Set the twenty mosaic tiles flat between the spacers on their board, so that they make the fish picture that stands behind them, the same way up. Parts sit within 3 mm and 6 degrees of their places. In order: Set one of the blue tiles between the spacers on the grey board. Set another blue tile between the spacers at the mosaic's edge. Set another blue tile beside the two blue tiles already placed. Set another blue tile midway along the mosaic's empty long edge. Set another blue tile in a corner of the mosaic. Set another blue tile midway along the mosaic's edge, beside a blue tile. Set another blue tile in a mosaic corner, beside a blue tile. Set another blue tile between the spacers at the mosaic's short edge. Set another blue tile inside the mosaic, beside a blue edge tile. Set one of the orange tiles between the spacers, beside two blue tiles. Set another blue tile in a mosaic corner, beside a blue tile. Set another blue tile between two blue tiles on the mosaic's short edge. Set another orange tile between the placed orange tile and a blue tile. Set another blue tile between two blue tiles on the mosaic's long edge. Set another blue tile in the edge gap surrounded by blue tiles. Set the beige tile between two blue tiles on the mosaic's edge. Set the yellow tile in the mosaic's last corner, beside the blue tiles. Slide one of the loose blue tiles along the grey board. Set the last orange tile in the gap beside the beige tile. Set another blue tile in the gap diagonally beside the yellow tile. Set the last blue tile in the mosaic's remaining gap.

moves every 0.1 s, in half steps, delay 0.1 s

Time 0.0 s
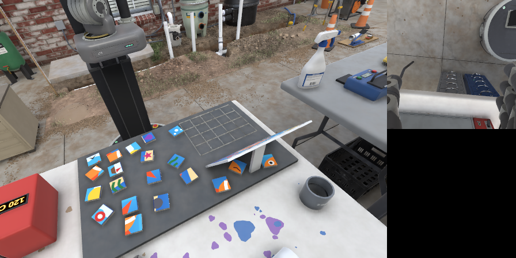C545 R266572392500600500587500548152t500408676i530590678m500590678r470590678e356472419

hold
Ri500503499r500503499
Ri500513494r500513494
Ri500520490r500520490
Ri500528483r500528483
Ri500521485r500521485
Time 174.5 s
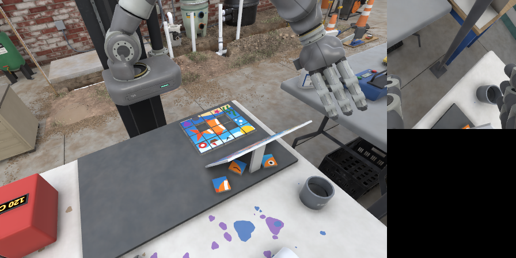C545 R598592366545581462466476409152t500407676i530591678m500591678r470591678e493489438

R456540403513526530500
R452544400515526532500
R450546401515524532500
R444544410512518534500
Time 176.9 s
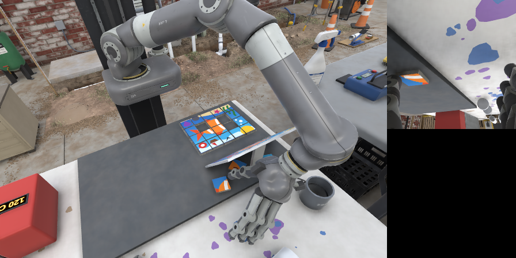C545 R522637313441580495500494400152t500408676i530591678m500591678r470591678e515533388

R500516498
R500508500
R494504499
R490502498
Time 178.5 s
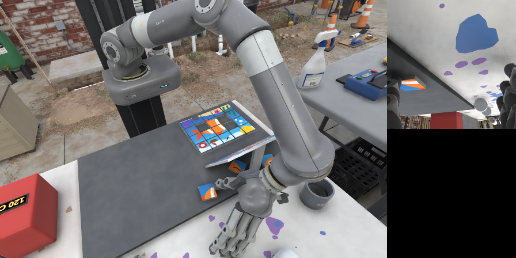C545 R509640306441580496500494400152t500407676i530591678m500591678r470591678e513532384

R475500486
R473500485
R471500485
R474500488
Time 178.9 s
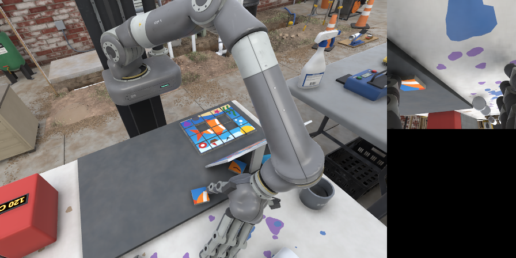C545 R502640302441580496500495400152t500407676i530591678m500591678r470591678e511531381

R478500489
R482500489
R485500492
R491500496
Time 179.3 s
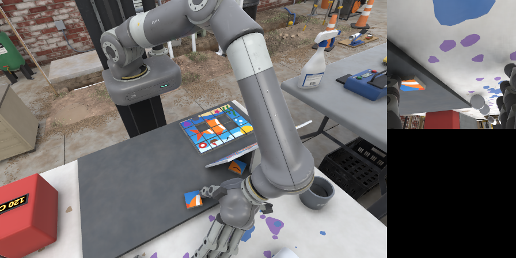C545 R498640300441580496500495400152t500407676i530591678m500591678r470591678e510530380

R500500498
R506498499
R506488499
R506474499
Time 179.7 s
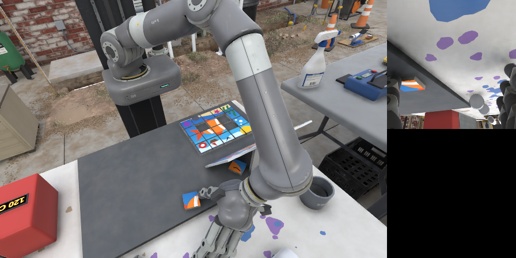C545 R497640299441580496500494400152t500407676i530591678m500591678r470591678e509530380

R512456493
R518448486
R513466489
hold
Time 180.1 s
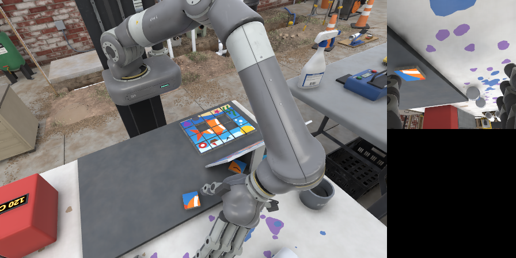C545 R500631298441580495500494400152t500407676i530591678m500591678r470591678e508527381

hold
R500500500
hold
R502500507500506500500
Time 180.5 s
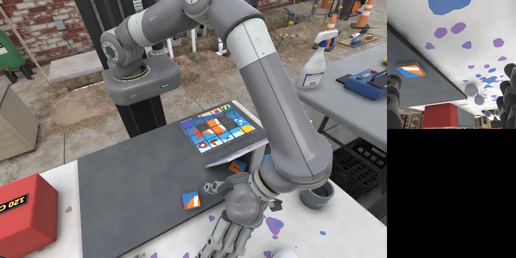C545 R501630297441580496500494400152t500407676i530591678m500591678r470591678e508527380

R508504516500516502500
R515506524501526504500
R519508531501534506500
R521510540500542510500
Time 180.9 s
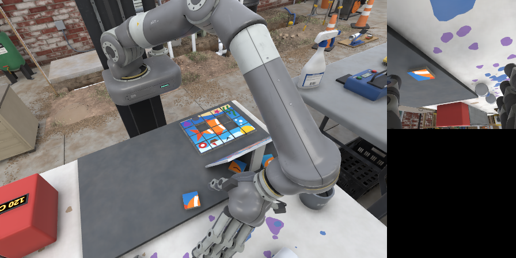C545 R504631303439579507481494402152t500407676i530591678m500591678r470591678e510532379

R526510547501550513500
R527512550501554513500
R526512547501554513500
R526510545501550513500
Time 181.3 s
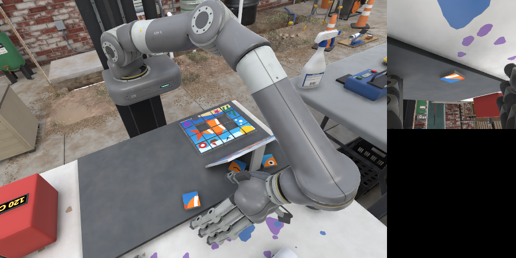C545 R509633313438573528450490414152t500407676i530591678m500591678r470591678e510541375

R525508539502544511500
R523506534504534509500
R523504532503526505500
R517504525501516502500
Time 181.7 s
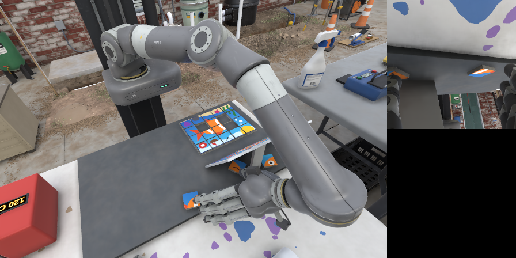C545 R515634322444568546427486433152t500407676i530591678m500591678r470591678e509550370

R508502510502508500500
hold
R498500500
hold
